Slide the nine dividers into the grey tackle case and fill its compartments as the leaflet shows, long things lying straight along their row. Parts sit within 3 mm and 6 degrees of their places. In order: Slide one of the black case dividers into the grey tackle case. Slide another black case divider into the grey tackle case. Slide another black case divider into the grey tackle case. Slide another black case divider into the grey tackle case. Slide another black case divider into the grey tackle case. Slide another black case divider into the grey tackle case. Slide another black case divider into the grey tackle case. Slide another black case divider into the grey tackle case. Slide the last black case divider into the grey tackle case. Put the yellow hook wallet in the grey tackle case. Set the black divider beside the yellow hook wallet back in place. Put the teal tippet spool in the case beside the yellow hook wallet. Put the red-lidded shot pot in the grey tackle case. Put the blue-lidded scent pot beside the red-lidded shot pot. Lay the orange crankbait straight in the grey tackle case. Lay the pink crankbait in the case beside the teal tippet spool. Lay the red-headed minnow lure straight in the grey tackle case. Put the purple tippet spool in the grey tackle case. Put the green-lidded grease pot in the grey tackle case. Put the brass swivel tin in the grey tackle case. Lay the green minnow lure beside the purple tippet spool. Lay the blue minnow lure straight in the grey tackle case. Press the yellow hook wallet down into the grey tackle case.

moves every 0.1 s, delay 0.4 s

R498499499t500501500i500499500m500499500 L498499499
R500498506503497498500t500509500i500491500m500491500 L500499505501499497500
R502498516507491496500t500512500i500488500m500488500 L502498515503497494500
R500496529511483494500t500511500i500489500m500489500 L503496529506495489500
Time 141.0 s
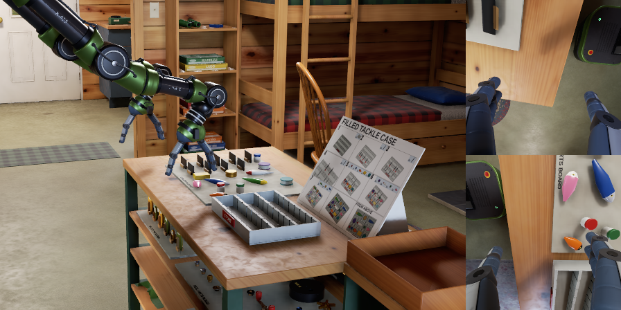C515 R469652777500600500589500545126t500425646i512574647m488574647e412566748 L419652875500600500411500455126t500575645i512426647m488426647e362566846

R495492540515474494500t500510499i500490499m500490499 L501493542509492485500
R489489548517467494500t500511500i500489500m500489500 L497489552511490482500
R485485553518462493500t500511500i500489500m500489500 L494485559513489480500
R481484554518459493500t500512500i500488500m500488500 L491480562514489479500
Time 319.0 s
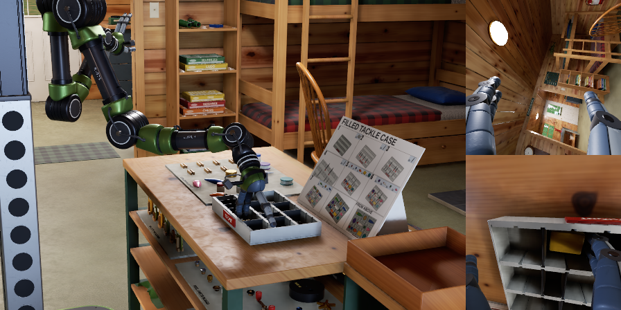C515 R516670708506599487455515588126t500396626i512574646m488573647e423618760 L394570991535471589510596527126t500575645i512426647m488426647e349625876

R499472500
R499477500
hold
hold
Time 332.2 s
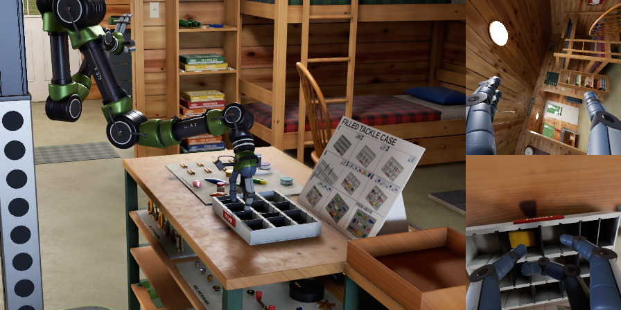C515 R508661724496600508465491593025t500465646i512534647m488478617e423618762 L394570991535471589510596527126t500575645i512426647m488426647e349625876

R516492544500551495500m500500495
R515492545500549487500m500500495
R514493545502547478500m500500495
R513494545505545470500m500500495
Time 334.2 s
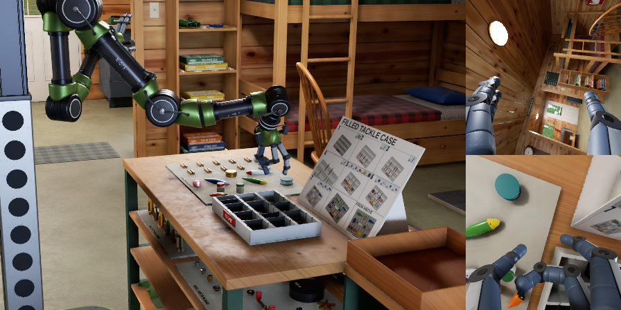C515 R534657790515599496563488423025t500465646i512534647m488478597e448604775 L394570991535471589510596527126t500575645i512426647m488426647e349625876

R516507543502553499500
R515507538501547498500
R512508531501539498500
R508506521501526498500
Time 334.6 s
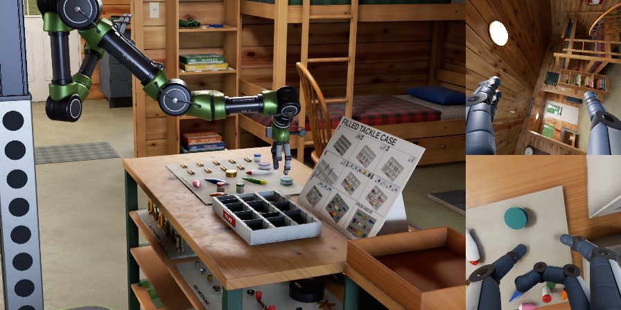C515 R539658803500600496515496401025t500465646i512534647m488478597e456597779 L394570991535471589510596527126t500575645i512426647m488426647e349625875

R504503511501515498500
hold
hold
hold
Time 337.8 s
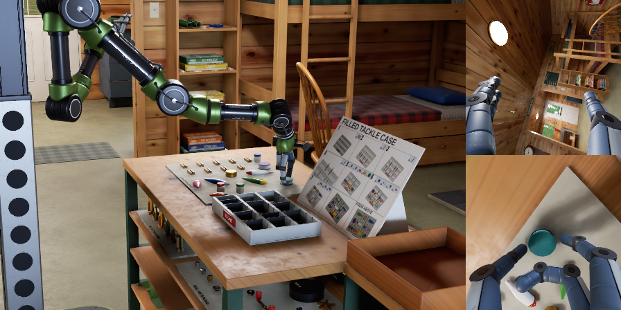C515 R545670816499600498457498410021t500467646i512533647m488478597e454598785 L394570991535471589510596527126t500575645i512426647m488426647e349625875

Ri500496500
Rt500501500i500495500
Rt500502499i500495499
Rt500503499i500495499
Rt500504499i500495499
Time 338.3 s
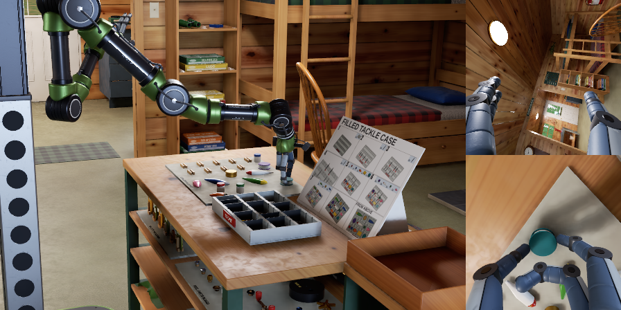C515 R545670816499600498457498410016t500470646i512528647m488478597e454598785 L394570991535471589510596527126t500575645i512426647m488426647e349625875

Rt500505499i500495499
hold
hold
R499496500
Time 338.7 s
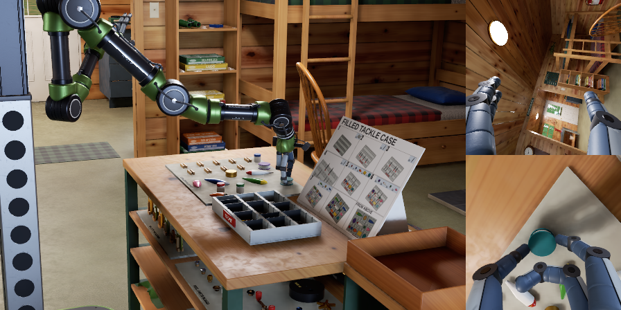C515 R545670816499600498457498410015t500471645i512527647m488478597e454598785 L394570991535471589510596527126t500575645i512426647m488426647e349625875

R499493500
R499488500
R498484499
R499478499
R498475497499500500500
R496476488
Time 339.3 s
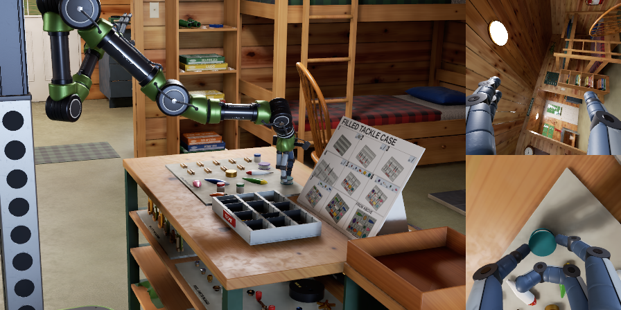C515 R545669816499600498457498410014t500471645i512527647m488478597e454598785 L394570991535471589510596527126t500575645i512426647m488426647e349625875

R493481475
R488485455
R485487439
R482489426
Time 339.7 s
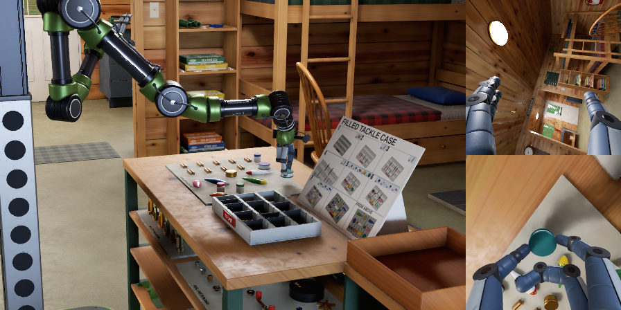C515 R545662816500600498457498410014t500471645i512527647m488478597e453599785 L394570991535471589510596527126t500575645i512426647m488426647e349625875

R480490420
R479491417
R479493417
R479494417500499501500
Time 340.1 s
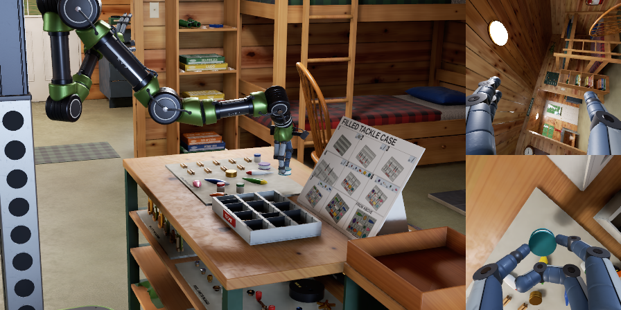C515 R541657802500600497457498410014t500471645i512527647m488478597e448604780 L394570991535471589510596527126t500575645i512426647m488426647e349625875

R480496417
R479497417
R479499417
R479501417
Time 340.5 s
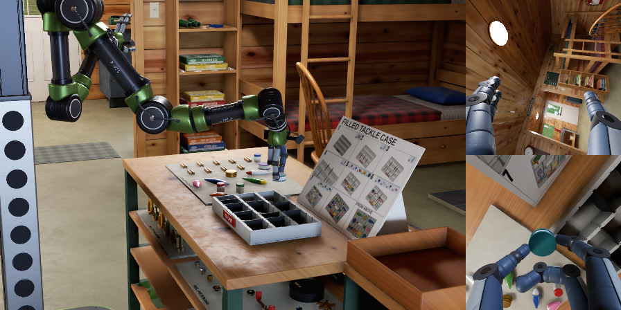C515 R535655775500600498457498410014t500471645i512527647m488478597e442609770 L394570991535471589510596527126t500575645i512426647m488426647e349625875

R479502417
R480504417
R479505418
R480507420
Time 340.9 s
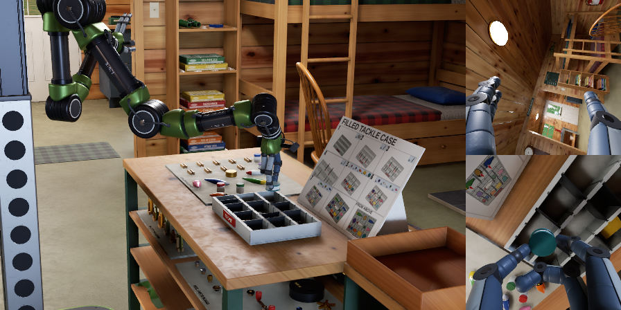C515 R528654749500600498458498409014t500471645i512527647m488478597e439609759 L394570991535471589510596527126t500575645i512426647m488426647e349625875

R481507424
R483508436
R486508450
R491506470
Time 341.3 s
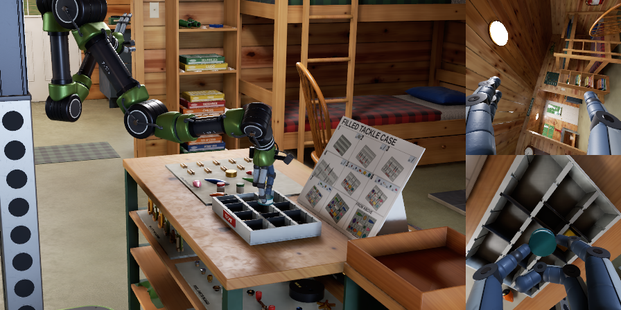C515 R522656722499600498458498409014t500471645i512527647m488478597e439607748 L394570991535471589510596527126t500575645i512426647m488426647e349625875

R495503485
hold
hold
hold
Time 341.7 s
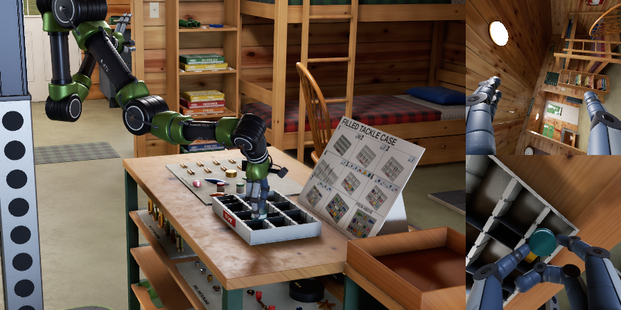C515 R517659702499600498458498409014t500471645i512527647m488478597e440602738 L394570991535471589510596527126t500575645i512426647m488426647e349625876

hold
hold
hold
R499498502
hold
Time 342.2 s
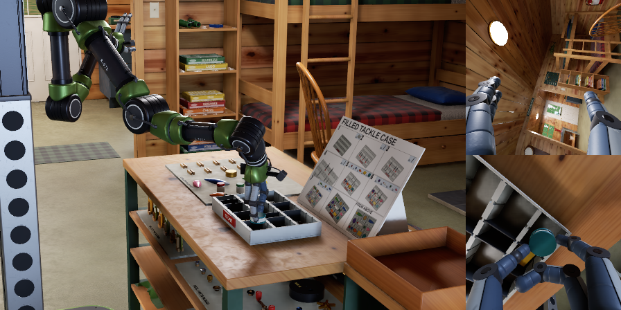C515 R517660699499600498458498409014t500471645i512527647m488478597e440601736 L394570991535471589510596527126t500575645i512426647m488426647e349625876

hold
hold
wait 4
R499503500
R499507500
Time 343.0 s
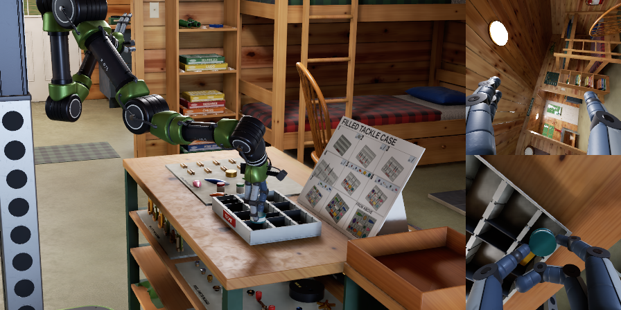C515 R517660700499600498458498409014t500471645i512527647m488478597e440601736 L394570991535471589510596527126t500575645i512426647m488426647e349625876

R499512500
R499515500
R499515500
R499513500500500499500
R498508500
hold
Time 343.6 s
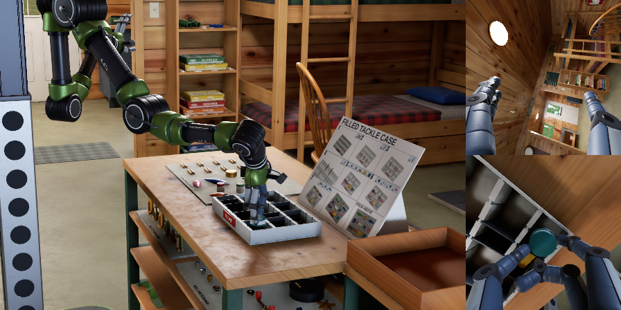C515 R517662700499600498458498409014t500471645i512527647m488478597e440601736 L394570991535471589510596527126t500575645i512426647m488426647e349625876

hold
R499499501
hold
hold
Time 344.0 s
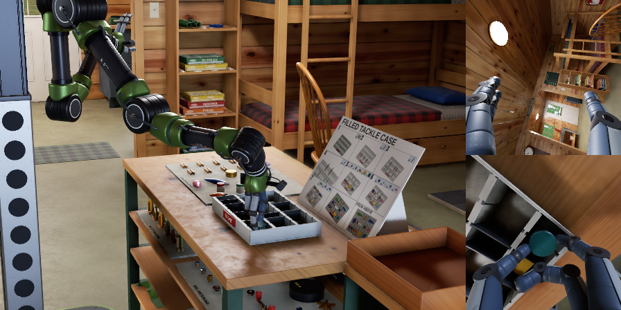C515 R517667699500600498458498409014t500471645i512527647m488478597e440600735 L394570991535471589510596527126t500575645i512426647m488426647e349625876

Rt500497500i500504500
Rt500495500
Rt500495500i500504500
Rt500498500
Ri500501500
Rt500501501i500499500
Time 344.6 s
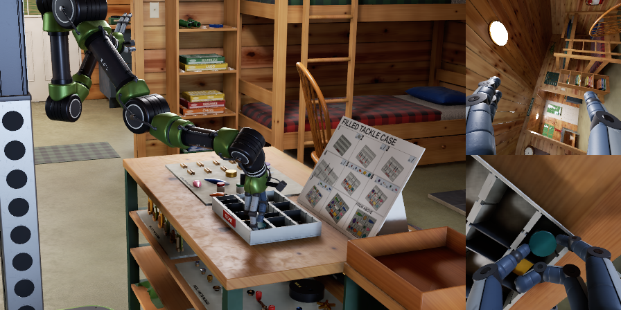C515 R517667699500600498458498409017t500470645i512529647m488478597e440601735 L394570991535471589510596527126t500575645i512426647m488426647e349625876

Rt500503501
Rt500504501
Rt500502500
Rt500499500
Rt500498499i500501499
Rt500498500
Rt500498500
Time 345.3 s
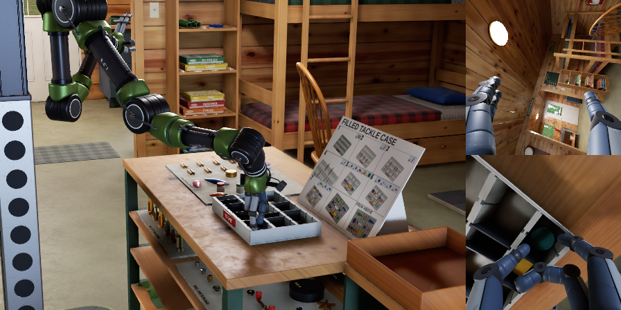C515 R517667699500600498458498409018t500469646i512531647m488478597e440601735 L394570991535471589510596527126t500575645i512426647m488426647e349625876

hold
R499497500
R499495501t500498499
R499490501t500497499
R499486501t500499500
R497483507
R493482519t500501500
R488484537500501500500t500501500
R483485555500502500500
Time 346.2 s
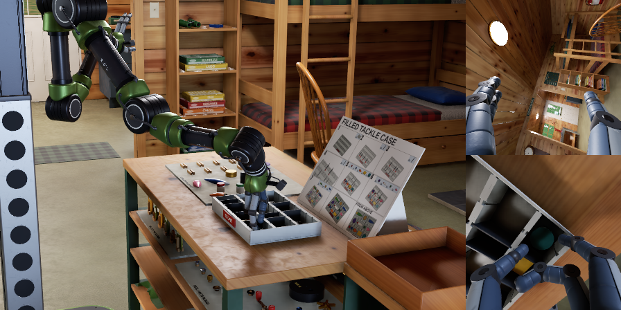C515 R517666699500600498458498409020t500468645i512531646m488478597e440601736 L394570991535471589510596527126t500575645i512426647m488426647e349625876

R479486571500503500500
R476488580500503500500
R474490585500503500500
R474493586500503501500
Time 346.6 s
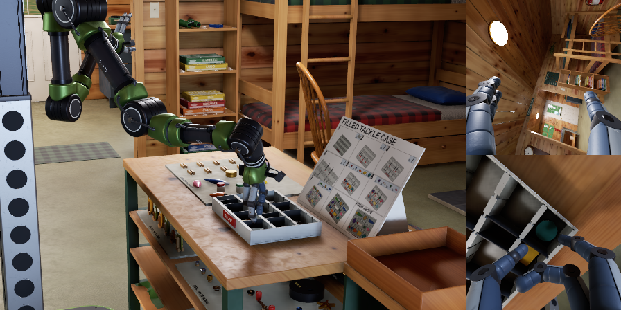C515 R516661702500600498458498409021t500467645i512531646m488478597e437604739 L394570991535471589510596527126t500575645i512426647m488426647e349625876

R474495587500503501500
R475498586500503500500
R474501586501503500500
R474503586501503500500
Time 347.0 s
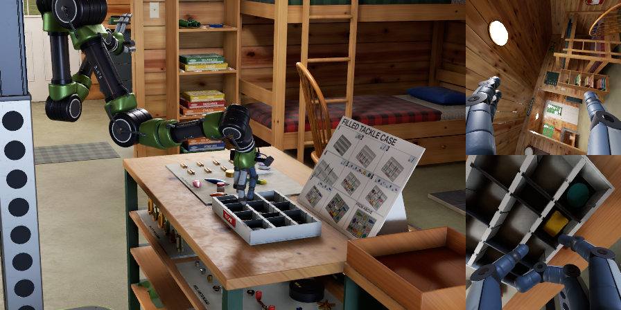C515 R510657724500600497455497411020t500468645i512531646m488478597e426615753 L394570991535471589510596527126t500575645i512426647m488426647e349625876

R475506585501503500500
R476508582
R478510573501502500500
R482512560501502500500
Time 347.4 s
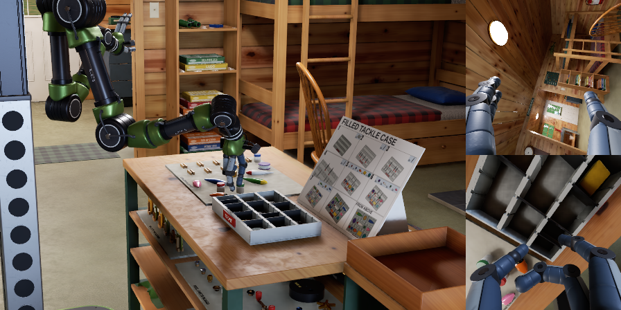C515 R501656756500600496452496412020t500468645i512531646m488478597e413622766 L394570991535471589510596527126t500575645i512426647m488426647e349625876

R487511541
R492507522
hold
hold
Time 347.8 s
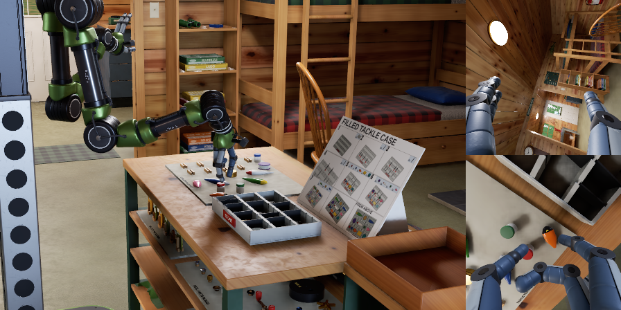C515 R494658782499600496449496414020t500468645i512531646m488478597e402624773 L394570991535471589510596527126t500575645i512426647m488426647e349625876

hold
hold
hold
hold
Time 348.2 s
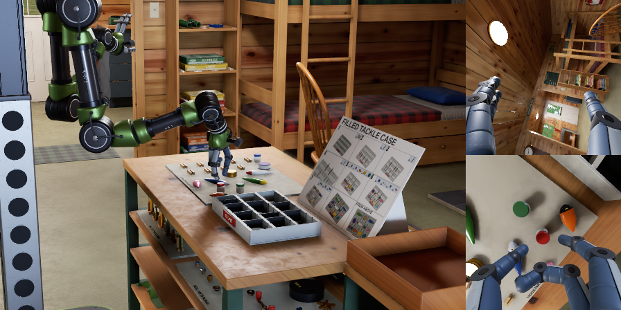C515 R490661793499600496448497415020t500468645i512531646m488478597e398625774 L394570991535471589510596527126t500575645i512426647m488426647e349625876

R500500499
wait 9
R499503499
R499507499
R498511499
R498513499
R499512499
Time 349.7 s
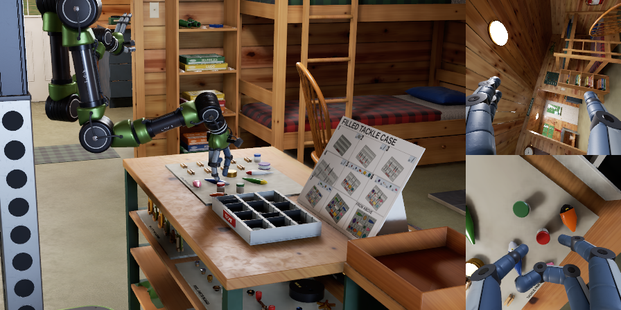C515 R491661793499600497448497415020t500468645i512531646m488478597e398625774 L394570991535471589510596527126t500575645i512426647m488426647e349625876

R499509499
R499505499
R499503499
hold
